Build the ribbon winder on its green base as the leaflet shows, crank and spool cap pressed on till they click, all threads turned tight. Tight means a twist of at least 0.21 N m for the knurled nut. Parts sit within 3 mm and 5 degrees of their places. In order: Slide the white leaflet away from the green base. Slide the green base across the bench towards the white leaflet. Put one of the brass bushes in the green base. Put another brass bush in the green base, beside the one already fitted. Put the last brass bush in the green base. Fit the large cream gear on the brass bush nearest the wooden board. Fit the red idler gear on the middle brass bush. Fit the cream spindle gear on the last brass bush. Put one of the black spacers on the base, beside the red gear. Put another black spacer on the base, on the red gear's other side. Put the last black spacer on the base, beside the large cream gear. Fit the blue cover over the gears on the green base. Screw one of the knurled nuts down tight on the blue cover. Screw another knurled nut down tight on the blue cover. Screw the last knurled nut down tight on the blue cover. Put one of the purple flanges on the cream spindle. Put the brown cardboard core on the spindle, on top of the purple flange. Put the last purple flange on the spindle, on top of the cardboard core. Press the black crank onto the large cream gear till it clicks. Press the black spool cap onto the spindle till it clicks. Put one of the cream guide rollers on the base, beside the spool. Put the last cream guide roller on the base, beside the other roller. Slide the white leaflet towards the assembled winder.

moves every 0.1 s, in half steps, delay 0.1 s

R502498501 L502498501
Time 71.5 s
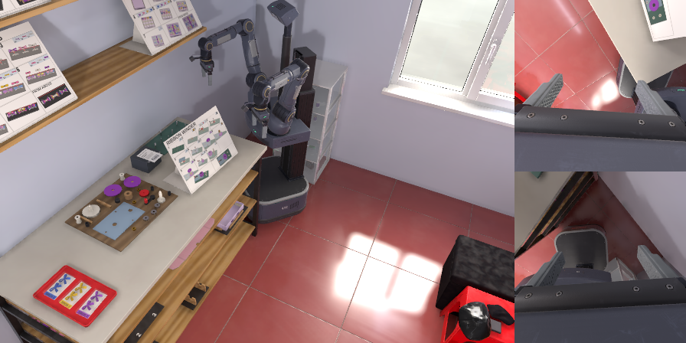C540 R431801829500600500459500591110e487734883 L511791682500600500459500591110e560734744

B499502503
B496509510
L504500502 B491518519
R505498498 B486527529
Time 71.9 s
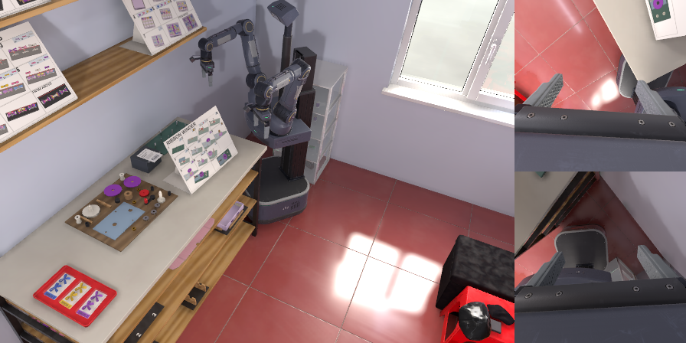C540 R435801821500600500455500590110e488734879 L521791678501600500456500590110e565734742

B482534537
B478542546
B474548553
B470554560
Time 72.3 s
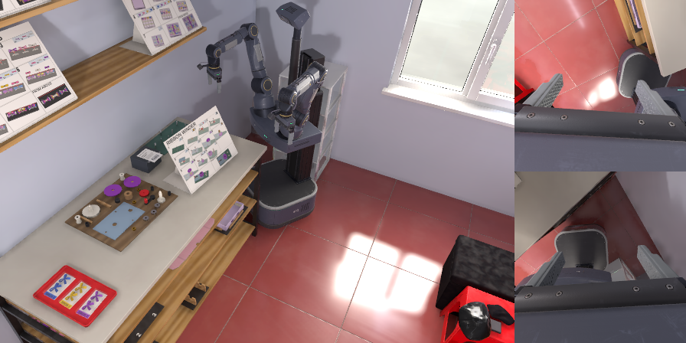C540 R450801798500600500445500584110e497734860 L552791666501600500445500584110e591734734

B468557564
B466560568
B466561569
B467561567
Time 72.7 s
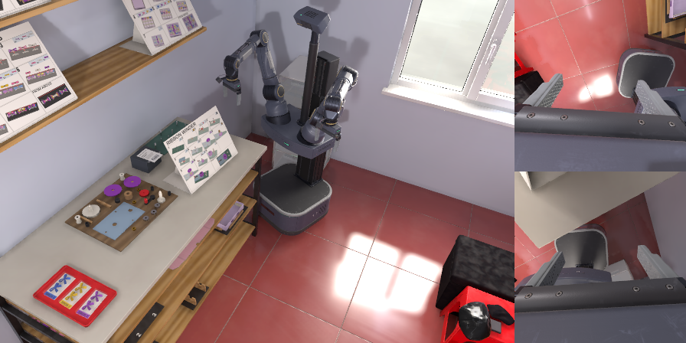C540 R481800764500600500430500571110e514734835 L606791654500600501430500572110e631734729

B466561568
B468556563
B470555561
B474548554
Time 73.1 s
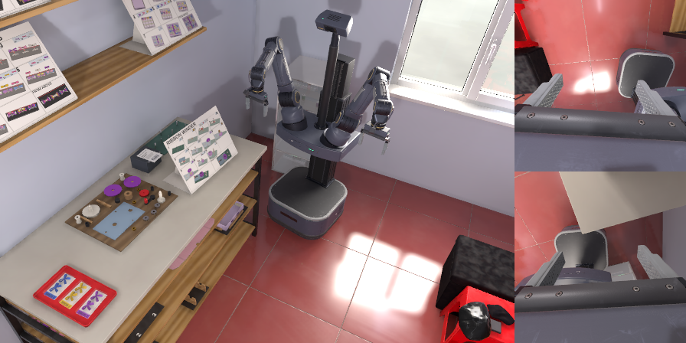C540 R517800737500600500418500557110e536734813 L661791654500600500418500557110e670734732

B477542547
B481536540
B485529532
B490520522
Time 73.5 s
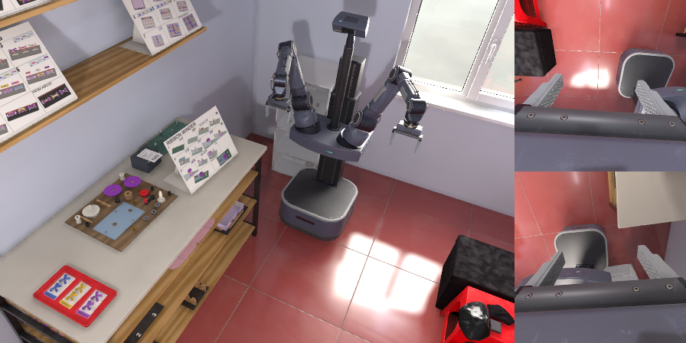C540 R541800724500600500411500546110e551734801 L695791659500600500411500546110e695734737

B495510511
B500504504
B507500500
B516499499
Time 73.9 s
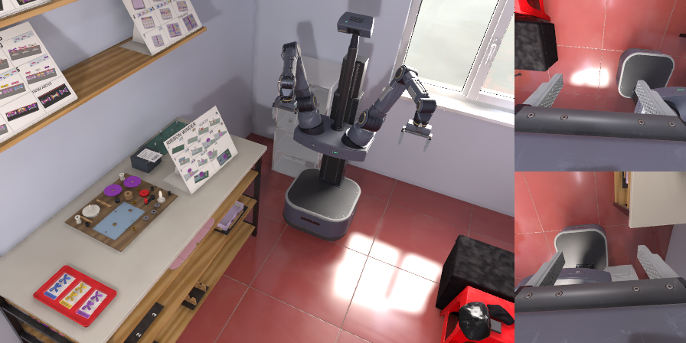C540 R545800722500600500410500545110e553734799 L700791659500600500411500545110e698734737

B525500500
B533500500
B541500499
B548500499
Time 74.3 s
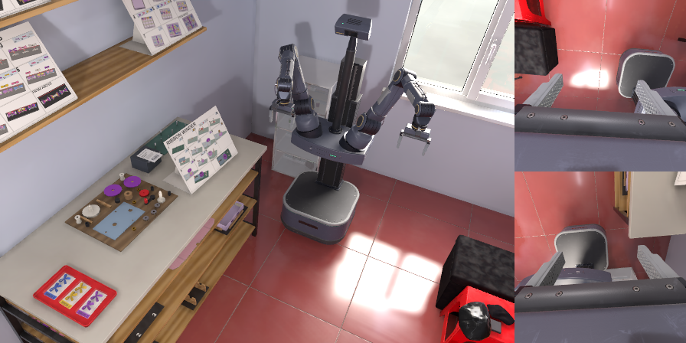C540 R538800708500600500410500545110e548734787 L692791645500600500411500545110e692734726

R498500501 B555500499
B560499499
B564499499
B568500499
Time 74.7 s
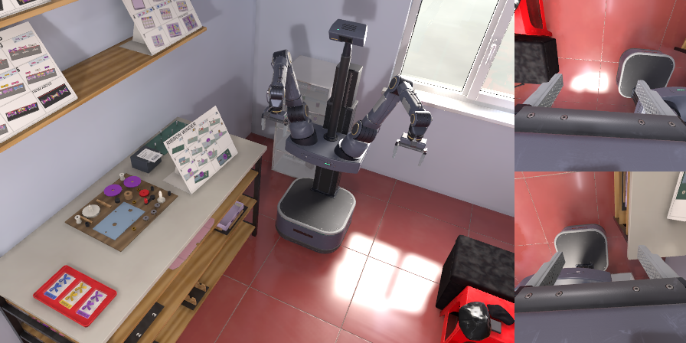C540 R527800688500600500411500545110e536734765 L682791625500600500411500545110e681734703

B570500499
B572500499
B573500499
B573500499
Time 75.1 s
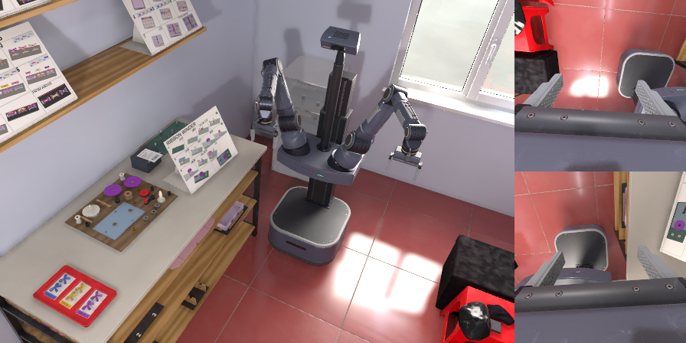C540 R513801661500600500411500545110e523734738 L668791598500600500411500545110e667734676

B571500500
B567500500
B564500499
B560500499
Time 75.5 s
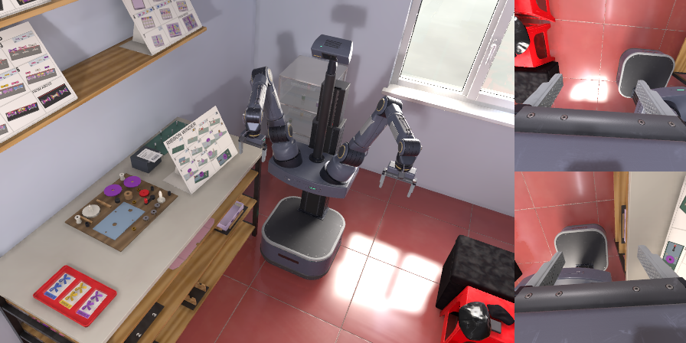C540 R499800633500600500411500545110e509734713 L653791569500600500411500545110e654734650

B554500499
B548499499
B542499499
B534500500
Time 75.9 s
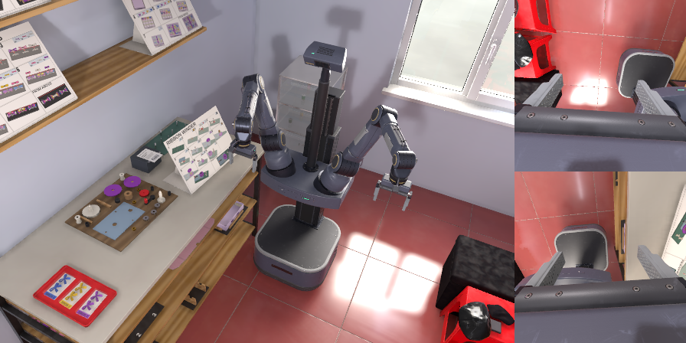C540 R490801617500600500411500545110e500734694 L644791553500600501411500546110e644734631

B525500500
B517500500
B508500500
hold
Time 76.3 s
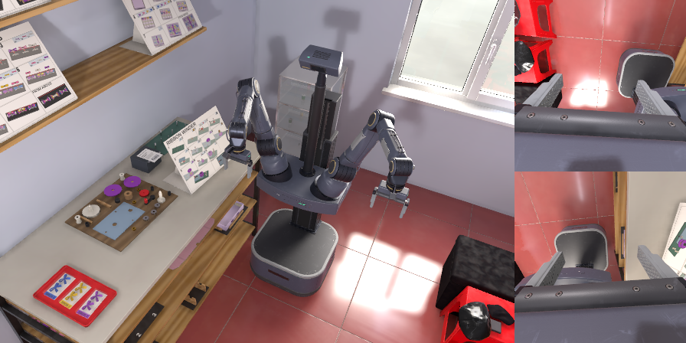C540 R487801610500600500411500545110e496734688 L641791546500600500411500546110e640734625

hold
hold
hold
R501498502 L501498502
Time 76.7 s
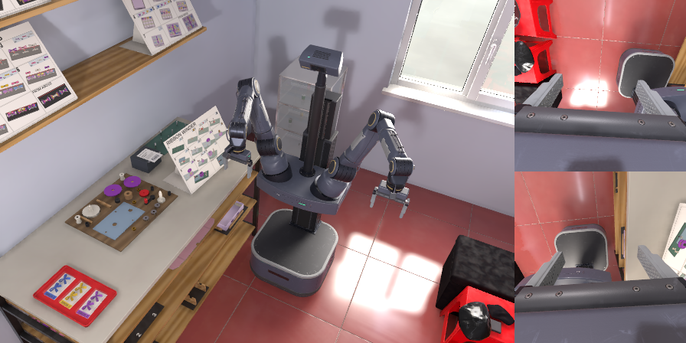C540 R487801610500600500411500545110e496734687 L641791546500600500411500546110e640734624

R501490502e500490500 L501488502e500490500
R501476502e500476500 L499476503e500476500
R499462503e500464500 L499462503e500464500
R499452503e500458500 L499452503e500458500
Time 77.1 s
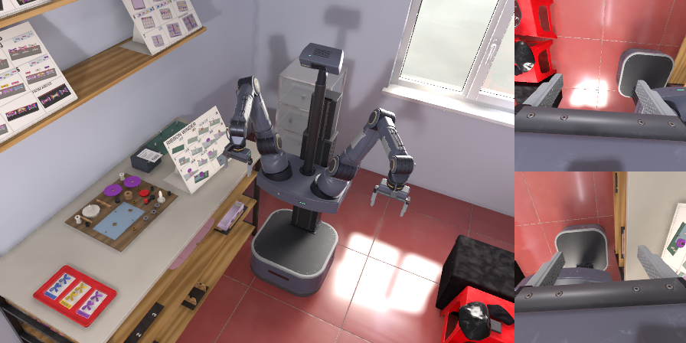C540 R487796610500600500411500545110e496730687 L641787546500600500411500546110e640730624

R499444503e500456500 L501444502e500456500
R501452502e500458500 L501450502e500458500
R501456502e500458500 L501456502e500458500
R501460502e500458500 L499460503e500458500
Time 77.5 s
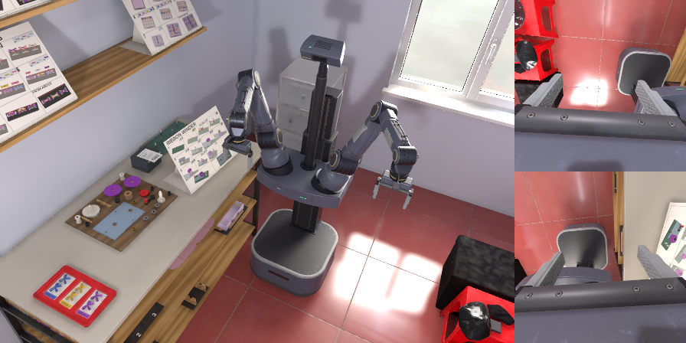C540 R487786610500600500411500545110e496721687 L641776546500600500411500546110e640721624

R499454503e500456500 L499454503e500456500
R499456503e500456500 L501454502e500456500
R502456504e500456500 L502454504e500456500
R502456504e500456500 L502456504e500456500
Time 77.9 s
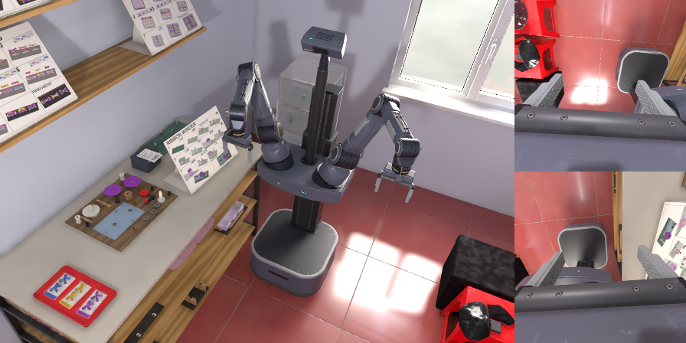C540 R487776610500600500411500545110e496711687 L641767546500600500411500546110e640712624

R499456503e500458500 L499456503e500458500
R499456503e500458500 L499458503e500458500
R501464502e500458500 L499464503e500458500
R502478504e499466498 L502478504e500466500
